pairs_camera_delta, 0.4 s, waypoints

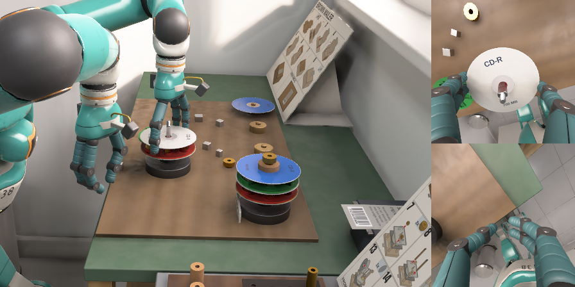R -199 63 945, -5 90 42, -55 33 -77, 19, tips 0 -19 145, 12 18 147, -12 17 147. L -101 -17 1149, -6 91 42, -35 37 -86, 113, tips 0 66 146, 12 -65 147, -12 -65 147. Base. Camera 567, 5 -90 -43

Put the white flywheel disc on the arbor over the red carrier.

R: position x=-1 y=-1 z=+0 rotation rx=-0.5 ry=+0.6 rz=+0.4 grip=-1 thumb thumb_x=+0 thumb_y=+1 thumb_z=+0 index index_x=+0 index_y=-1 index_z=+0 middle middle_x=+0 middle_y=-1 middle_z=-1 | L: position x=+0 y=+4 z=+2 rotation rx=+0.4 ry=+0.8 rz=-0.4 grip=+2 thumb thumb_x=+0 thumb_y=+2 thumb_z=+0 index index_x=+0 index_y=-2 index_z=+0 middle middle_x=+0 middle_y=-2 middle_z=+0 | base forward=+0 left=+0 turn_left=+0.0
